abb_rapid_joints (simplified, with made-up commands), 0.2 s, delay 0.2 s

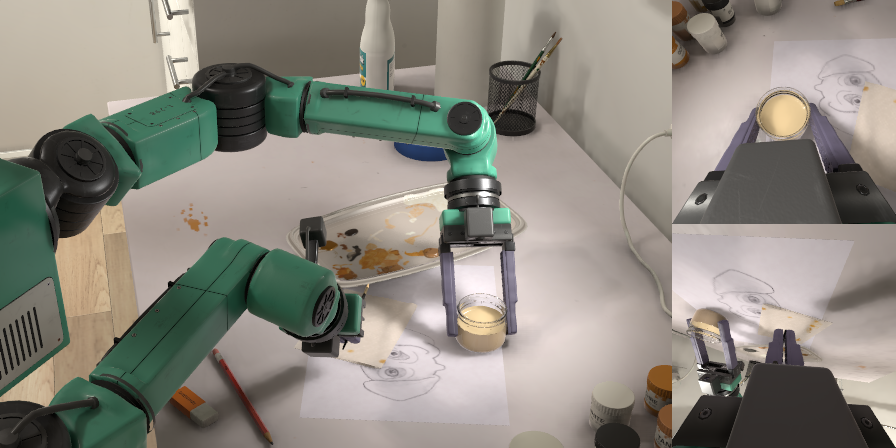R joints 79 -14 -84 80 86 -54 159, 339 336 50, -15 67 -72, -94 -33 -11, 3. L joints 51 88 -51 72 133 -77 -78, 449 459 23, 39 -59 -70, -84 -55 0, 58. Torso joints 566. Camera 827 -479 791, -44 72 -53, 86 52 -1
T_ROB_R: MoveAbsJ [79.3,-14.5,-83.8,79.7,86.4,-53.6,158.6], v10, fine, tool0;
T_ROB_R: g_MoveTo 2.6;
T_ROB_L: MoveAbsJ [50.7,88.0,-51.3,72.4,132.9,-77.1,-78.4], v10, fine, tool0;
T_ROB_L: g_MoveTo 57.6;
Set_torso [565.6];

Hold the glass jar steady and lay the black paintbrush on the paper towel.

T_ROB_R: MoveAbsJ [75.8,-16.4,-84.3,76.2,87.7,-52.9,160.4], v80, fine, tool0;
T_ROB_R: g_MoveTo 4.5;
T_ROB_L: g_MoveTo 52.6;
